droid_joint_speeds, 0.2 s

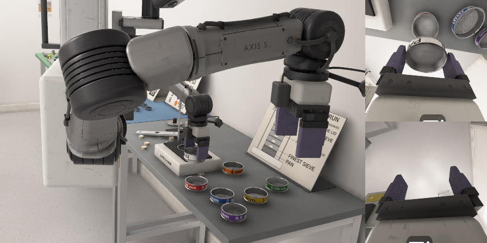R joints -1 122 18 101 125 -98 18, 386 -470 484, 0 0 -100, 0 -100 0, 94. L joints 104 73 -120 135 81 -75 82, 350 322 148, 0 0 -100, 35 -94 0, 81. Torso joints 352. Base. Camera 107 -1139 721, 12 95 -30, 99 -11 5

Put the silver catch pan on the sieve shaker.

[0.00, 0.01, 0.00, -0.01, 0.01, 0.00, 0.00, 0.00, 0.02, 0.81, 0.01, -0.05, -0.07, -0.16, -0.82, 0.24, -0.004, 0.000, 0.000, 0.00]
